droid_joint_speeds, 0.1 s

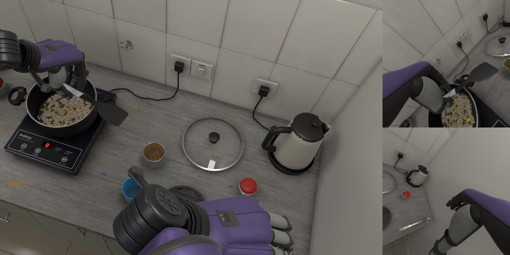R joints 133 -1 -102 97 -89 93 -84, 640 82 402, 5 -22 -97, 99 -14 8, 168, tips 26 -19 216, 37 182 218, 7 183 219, -22 184 213, -49 181 180. L joints 57 120 -58 127 74 -55 53, 467 809 223, -2 1 -100, -86 -51 1, 17, tips 27 -57 217, 37 -100 220, 7 -100 218, -22 -98 213, -49 -99 191. Torso joints 528. Camera 424 -6 1214, 29 43 -85, 88 -46 7

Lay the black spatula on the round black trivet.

[-0.01, -0.01, 0.00, -0.02, 0.00, 0.00, -0.01, 0.00, 0.000, 0.000, 0.000, 0.000, 0.000, 0.000, 0.000, 0.000, 0.000, 0.000, 0.000, 0.000, 0.000, 0.000, 0.000, -0.10, -0.34, 0.19, -0.02, 0.11, 0.05, -0.42, 0.98, 0.000, 0.000, 0.000, 0.000, 0.000, 0.000, 0.000, 0.000, 0.000, 0.000, 0.000, 0.000, 0.000, 0.000, 0.000, 0.000]
